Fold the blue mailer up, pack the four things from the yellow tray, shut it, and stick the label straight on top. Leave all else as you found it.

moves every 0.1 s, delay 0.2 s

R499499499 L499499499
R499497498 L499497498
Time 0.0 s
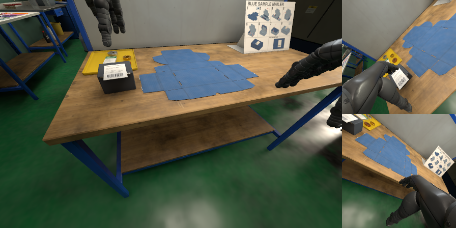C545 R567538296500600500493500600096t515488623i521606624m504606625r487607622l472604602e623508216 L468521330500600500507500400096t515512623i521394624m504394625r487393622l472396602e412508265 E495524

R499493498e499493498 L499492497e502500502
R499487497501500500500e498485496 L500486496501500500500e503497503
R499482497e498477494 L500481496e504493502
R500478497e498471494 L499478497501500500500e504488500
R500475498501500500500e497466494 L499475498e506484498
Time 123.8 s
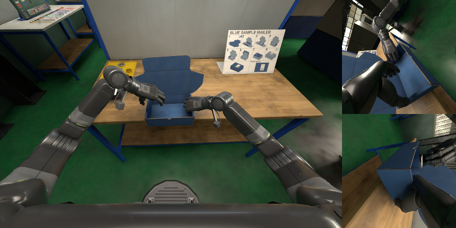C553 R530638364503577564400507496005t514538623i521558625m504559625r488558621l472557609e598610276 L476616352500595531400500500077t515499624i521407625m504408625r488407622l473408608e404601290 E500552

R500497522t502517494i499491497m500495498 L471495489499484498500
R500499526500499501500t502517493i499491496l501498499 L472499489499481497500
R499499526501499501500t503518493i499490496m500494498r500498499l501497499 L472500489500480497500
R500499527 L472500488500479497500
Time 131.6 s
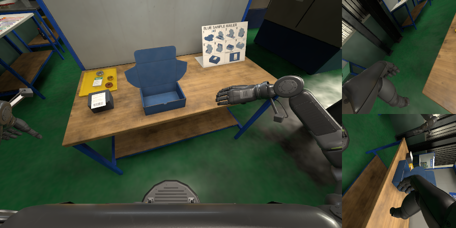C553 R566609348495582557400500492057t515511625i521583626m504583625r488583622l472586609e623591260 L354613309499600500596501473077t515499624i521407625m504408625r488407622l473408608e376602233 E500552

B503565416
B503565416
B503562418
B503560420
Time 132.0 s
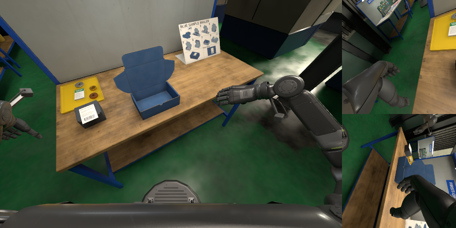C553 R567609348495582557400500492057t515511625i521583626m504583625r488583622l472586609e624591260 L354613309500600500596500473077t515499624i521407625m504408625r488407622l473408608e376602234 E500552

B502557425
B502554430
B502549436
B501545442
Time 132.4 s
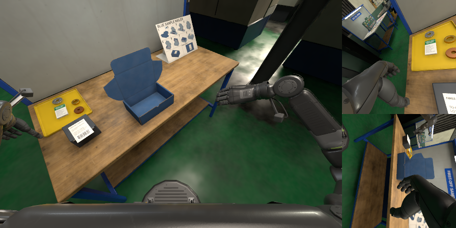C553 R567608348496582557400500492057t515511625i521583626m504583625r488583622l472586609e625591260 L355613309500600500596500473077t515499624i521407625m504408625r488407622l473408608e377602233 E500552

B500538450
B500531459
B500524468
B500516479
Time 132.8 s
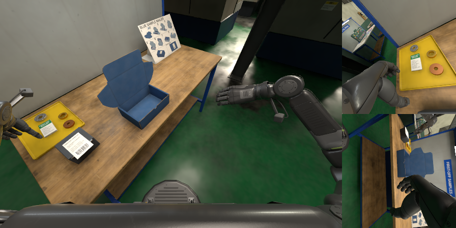C553 R567608347496582557400500492057t515511625i521583626m504583625r488583622l472586609e625591259 L355613309500600500596500473077t515499624i521407625m504408625r488407622l473408608e377602233 E500552

B500509488
hold
hold
hold
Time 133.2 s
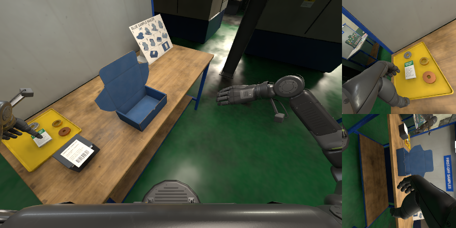C553 R567608347496582557400500492057t515511625i521583626m504583625r488583622l472586609e625591259 L355613309500600500596500473077t515499624i521407625m504408625r488407622l473408608e377602233 E500552

hold
hold
hold
hold
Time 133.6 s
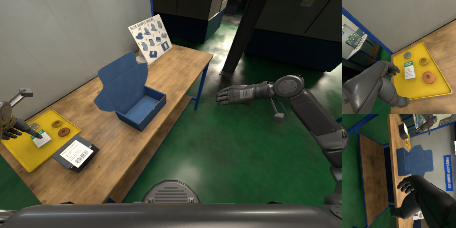C553 R567609347495582557400500492057t515511625i521583626m504583625r488583622l472586609e624591259 L354613309500600500596500473077t515499624i521407625m504408625r488407622l473408608e376602233 E500552

hold
E502500
E519499
E549497
E583494
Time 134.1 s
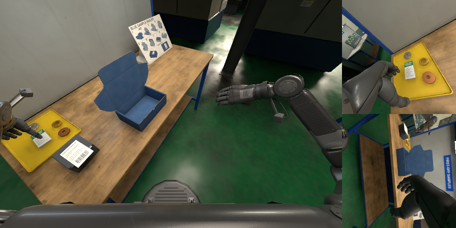C553 R567609347496582557400500492057t515511625i521583626m504583625r488583622l472586609e624591259 L354613309500600500596500473077t515499624i521407625m504408625r488407622l473408608e376602233 E500552

E609492
E618491
E608492
E579494
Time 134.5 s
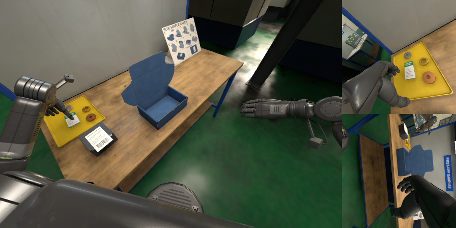C552 R596609325511582556402500519057t515511625i521583626m504583625r488583622l472586609e628591224 L381614345500600500585500448077t515499624i521407625m504408625r488407622l473408608e382603266 E516550

hold
hold
hold
hold
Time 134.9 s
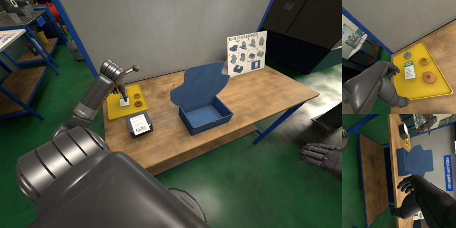C550 R624610281531582548416500554057t515511625i521583626m504583625r488583622l472586609e616592176 L433614380500600500560500420077t515499624i521407625m504408625r488407622l473408608e404603307 E538549

hold
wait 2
L493506521500494500500t500504500i500495500m500495500r500495500l499494497
L486513542500488500500
L481518556500483500500
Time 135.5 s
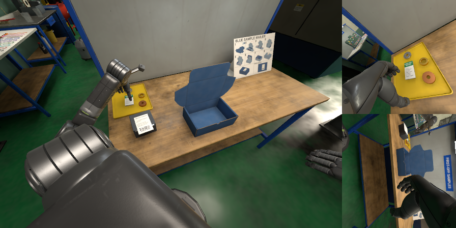C550 R626610278533582547417500556057t515511625i521583626m504583625r488583622l472586609e615592173 L437614382500600500558500419077t515499624i521407625m504408625r488407622l473408608e406603309 E539549

L481519556500483500500
L481518556500483500500
L481518555500484500500
L482516553501484501500
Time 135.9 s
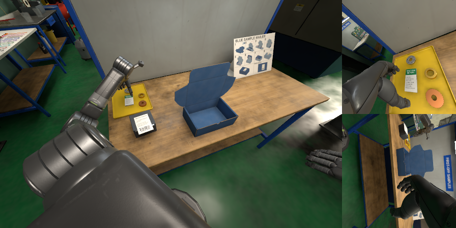C550 R626610278533582547417500556057t515511625i521583626m504583625r488583622l472586609e615592173 L431619397500600500570500429085t515503624i521402625m503403625r487403622l473406607e411600319 E539549

L483516550501485501500
L486519543501487501500
L489524534501489500500
L493524524501492500500
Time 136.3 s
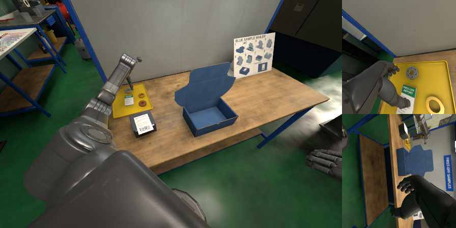C550 R626610278533582547417500556057t515511625i521583626m504583625r488583622l472586609e615592173 L424627418500600499584499445086t515503624i521402625m503403625r487402622l473406607e425594332 E539549

L496514513
hold
hold
hold
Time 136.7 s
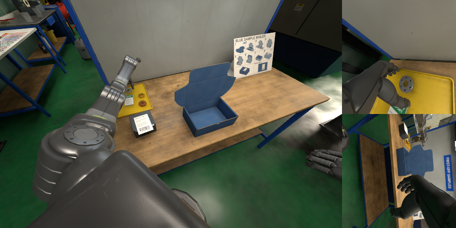C550 R626610278533582547417500556057t515511625i521583626m504583625r488583622l472586609e615592173 L420636431501600499591499458086t515503624i521402625m503403625r487402622l473405607e438587341 E539549

hold
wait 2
L500498499
hold
hold
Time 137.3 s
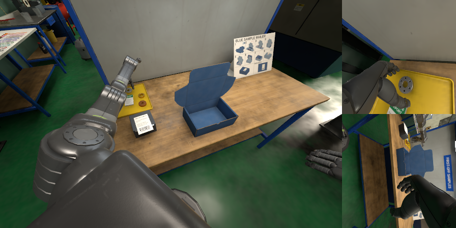C550 R626610278532582547417500556057t515511625i521583626m504583625r488583622l472586609e615592173 L419636431500600500591500458086t515503624i521402625m503403625r487402622l473405607e439587341 E539549

hold
L500507499t500495500i500504500m501504500r500504500l499506502
L499516499t500489500i500510500m501510500r500509500l499511502
L499523499t500488500i500512500m500512500r500511500l499513501
L500521500t500488500i500512500m500512500r500511500l500509500
L501514500t500488500i500512500m500512500r500511500l500502499
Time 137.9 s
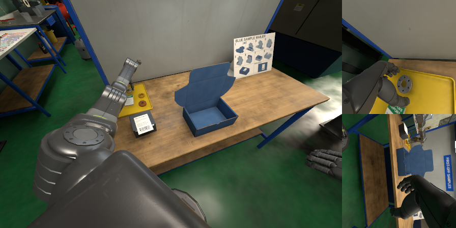C550 R626610278532582547417500556057t515511625i521583626m504583625r488583622l472586609e615592173 L419640431500600500591500457072t515496624i521409625m504410625r488409622l473415610e439588341 E539549

Lt500497500i500501500m500501500r500506500l500498500
Lt500491500i500504500m500501500
Lt501479497i499509499m500503499
Lt502473495i499514499m500506499
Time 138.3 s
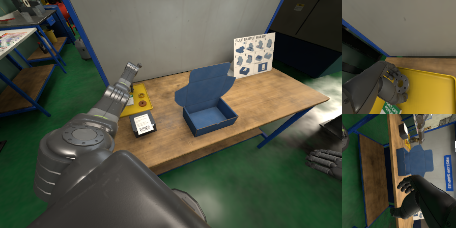C550 R626610278532582547417500556057t515511625i521583626m504583625r488583622l472586609e615592173 L419645431500600500591500458055t515487624i521417626m504418625r488420622l473419609e441588341 E539549

Lt502476495m500507499
Lt502472493i500520497m500513498r500505500l500505500
L500500499500500500500
Lm501513498r500505500
L500499499l500502500
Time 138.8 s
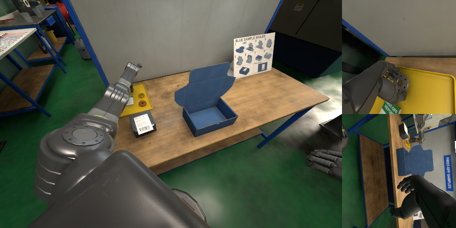C550 R626610278532582547417500556057t515511625i521583626m504583625r488583622l472586609e615592173 L419645431500600500591500457051t515483624i521417626m504417625r488421622l473419609e441588341 E539549

L500496499
L500491499t502475494i499518497m500511498
L500481499t502476495i499517498
L500475499t501477495i499516498m500510498
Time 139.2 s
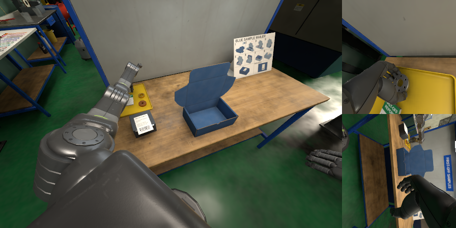C550 R626610278532582547417500556057t515511625i521583626m504583625r488583622l472586609e615592173 L419645431500600500591500457051t515484624i522418625m504418625r488425622l473423609e441588341 E539549

L500479499t501478495i499515498
Lt501479496i499514498m501509498
Lt501480496
hold
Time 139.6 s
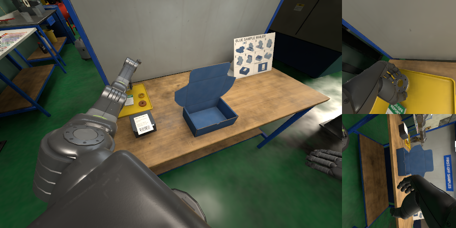C550 R626610278533582547417500556057t515511625i521583626m504583625r488583622l472586609e615592173 L419638431500600500591500458051t515484624i521418625m504419625r488425622l473423609e439588341 E539549

Lt501479496
L505487495500501500500t501478496
L512469486500502500500
L519456477500504500500
L524454472500505500500e474509486
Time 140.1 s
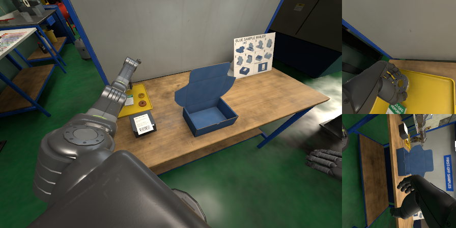C550 R626610278533582547417500556057t515511625i521583626m504583625r488583622l472586609e615592173 L420637431500600500590500457051t515485624i521419625m504419625r488425622l473423609e438588340 E539549

L528463468500505500500
L532474465500506500500
L536485461499507500500
L539492458499508500500
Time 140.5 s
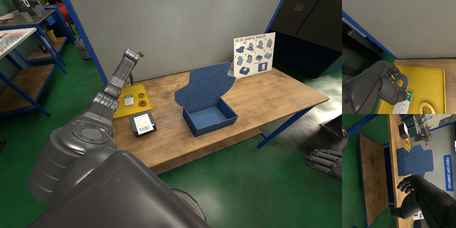C550 R626609278532582547417500556057t515511625i521583626m504583625r488583622l472586609e615592173 L428621422500600500588500452051t515485624i521419625m504419625r488425622l473423609e429592335 E539549

L541497456499508500500
L540498456500507499500e493512487
L541498457500507499500e476486494
L541498457500508500500e466462502
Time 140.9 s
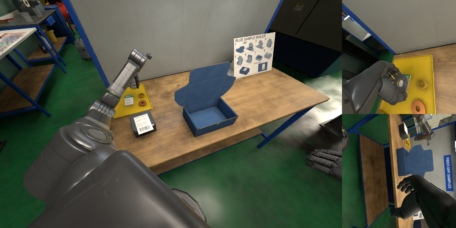C550 R626609278532582547417500556057t515511625i521583626m504583625r488583622l472586609e615591173 L440617408499600500583501445051t515485624i521419625m504419625r488425622l473423609e425599329 E539549

L540499456499508500500e470453508
L540500454498508499500e482456511
L540499455498507499500e494461514
L540499456499507499500e503464516
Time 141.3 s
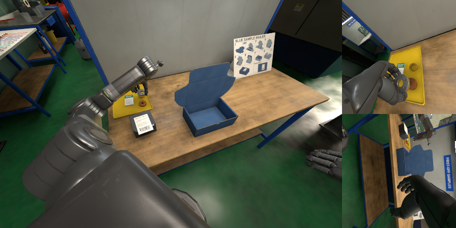C550 R626610278533582547417500556057t515511625i521583626m504583625r488583622l472586609e615592173 L458618390499600502576502435051t515485624i521419625m504419625r488425622l473423609e415590329 E539549

L539499458499507499500e511466518
L538499459499507499500e516469519
L538499459499507500500e522471521
L539498459499507500500e530473522
